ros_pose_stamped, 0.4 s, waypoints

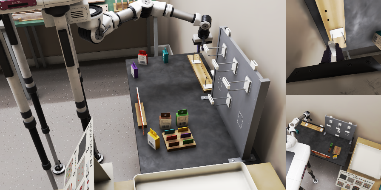R 897 142 823, 4 26 -97, -99 15 0, 15. Base. Camera 173 -1351 1769, 17 76 -62, 97 -26 -5
pose: {position: {x: 0.8974, y: 0.1422, z: 0.8230}, orientation: {x: -0.647, y: 0.751, z: 0.084, w: 0.101}}
gripper: {position: 0.0149}
base: {forward: 0.0000, left: 0.0000, turn_left: 0.000}

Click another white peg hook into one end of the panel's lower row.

pose: {position: {x: 0.8960, y: 0.1410, z: 0.8435}, orientation: {x: -0.648, y: 0.750, z: 0.083, w: 0.103}}
gripper: {position: 0.0000}
base: {forward: 0.0001, left: 0.0000, turn_left: 0.000}
